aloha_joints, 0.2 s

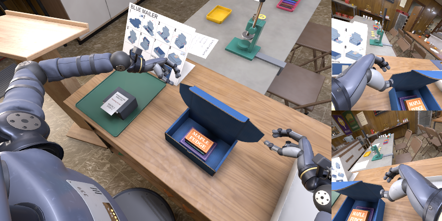R joints 42 52 -40 95 87 -41 41, 614 -185 220, 3 82 -57, 100 -4 0, 31, tips 15 24 125, 24 70 125, 6 69 125, -10 40 66, -22 39 59. L joints 39 69 -48 110 70 -27 71, 570 229 220, 20 -79 -57, -97 -24 0, 31, tips 15 -24 124, 24 -70 125, 6 -70 125, -10 -40 67, -22 -40 60. Torso joints 720. Base. Camera 213 -135 794, 34 41 -85, 73 -68 -4
[0.689, 1.211, -0.838, 1.929, 1.218, -0.467, 1.232, 0.33, 0.015, -0.024, 0.124, 0.024, -0.070, 0.125, 0.006, -0.070, 0.125, -0.010, -0.040, 0.067, -0.022, -0.040, 0.060, 0.735, 0.908, -0.695, 1.661, 1.512, -0.717, 0.716, 0.33, 0.015, 0.024, 0.125, 0.024, 0.070, 0.125, 0.006, 0.069, 0.125, -0.010, 0.040, 0.066, -0.022, 0.039, 0.059, 0.720, 0.000, 0.000, 0.000]

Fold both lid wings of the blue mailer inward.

[0.689, 1.212, -0.838, 1.929, 1.218, -0.468, 1.232, 0.33, 0.015, -0.023, 0.124, 0.024, -0.070, 0.125, 0.006, -0.070, 0.125, -0.010, -0.040, 0.066, -0.021, -0.040, 0.059, 0.735, 0.908, -0.695, 1.660, 1.513, -0.717, 0.715, 0.33, 0.015, 0.024, 0.125, 0.024, 0.070, 0.125, 0.006, 0.070, 0.125, -0.010, 0.041, 0.066, -0.021, 0.039, 0.059, 0.720, 0.000, 0.000, 0.000]
